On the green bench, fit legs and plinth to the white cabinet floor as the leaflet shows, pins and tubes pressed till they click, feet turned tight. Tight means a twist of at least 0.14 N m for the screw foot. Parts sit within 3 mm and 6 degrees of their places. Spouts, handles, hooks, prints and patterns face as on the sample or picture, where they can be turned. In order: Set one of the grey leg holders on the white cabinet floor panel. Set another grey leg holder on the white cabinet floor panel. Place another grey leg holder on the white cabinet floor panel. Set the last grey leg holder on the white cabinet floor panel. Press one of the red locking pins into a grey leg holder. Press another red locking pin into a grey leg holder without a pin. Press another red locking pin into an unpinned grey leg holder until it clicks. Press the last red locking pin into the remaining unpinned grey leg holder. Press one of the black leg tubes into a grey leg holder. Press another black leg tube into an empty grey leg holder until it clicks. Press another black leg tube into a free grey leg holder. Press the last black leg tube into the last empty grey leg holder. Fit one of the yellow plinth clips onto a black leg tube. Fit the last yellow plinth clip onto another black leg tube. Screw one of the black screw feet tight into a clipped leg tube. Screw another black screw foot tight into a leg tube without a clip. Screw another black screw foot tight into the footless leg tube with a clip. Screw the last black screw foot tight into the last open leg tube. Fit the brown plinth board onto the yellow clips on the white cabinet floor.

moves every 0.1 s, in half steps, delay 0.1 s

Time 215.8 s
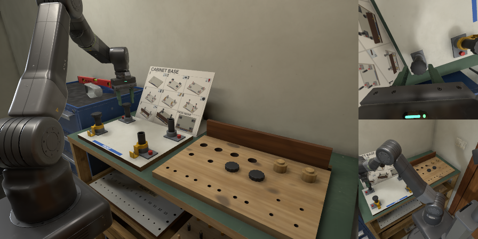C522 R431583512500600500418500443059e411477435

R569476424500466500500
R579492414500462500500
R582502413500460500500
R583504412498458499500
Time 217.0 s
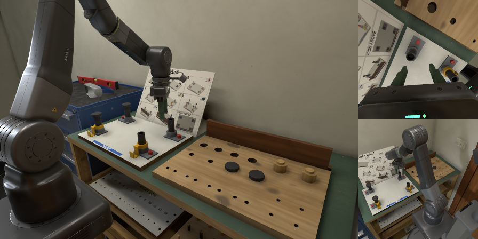C522 R483582458500600501493501400059e433463408

R583504412498458499500
R582506413498458499500
R580506412498458499500
R580504412498458499500
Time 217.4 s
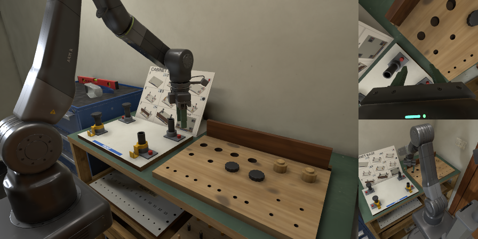C522 R499583441500600500521500402059e442463402

R582504413500458500500
R582506413500458500500
R582506413500460497500
R582506413500460497500
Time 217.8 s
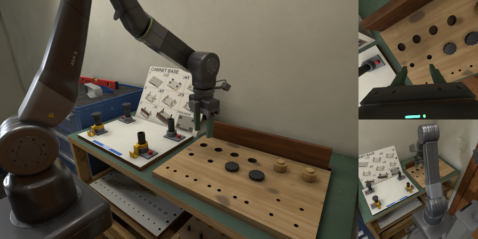C522 R519585419499600501554501416059e453465396

R578514415498460499500
R570530422498462499500
R554540442498472499500
R528540468498484499500
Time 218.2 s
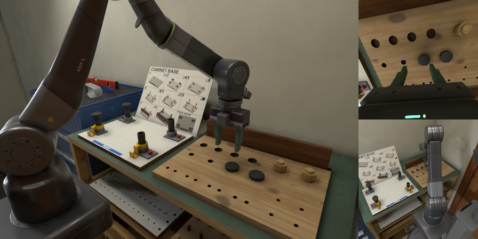C522 R536590402499600500576501435059e465470390

R508530489
R498512499501498498500
R497500500
hold
